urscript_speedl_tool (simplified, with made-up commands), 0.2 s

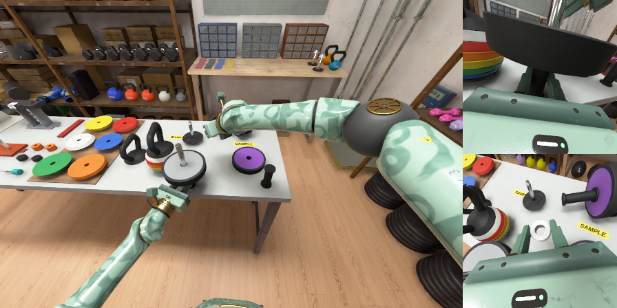R -72 378 510, -42 66 62, 82 -1 57, 39. L -164 494 372, 40 -1 92, 92 1 -40, 29. Base. Head 4 45. Camera 546, 0 71 71, 100 0 0

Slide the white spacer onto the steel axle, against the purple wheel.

right: speedl(in_tool([0.031, -0.103, -0.185, 0.00, 0.00, 0.00]), a=5)
right: rq_move(255)
left: speedl(in_tool([0.000, 0.000, 0.000, 0.00, 0.00, 0.00]), a=5)
left: rq_move(252)
set_base([0.000, 0.000, 0.00])
set_head([0.00, 0.00])
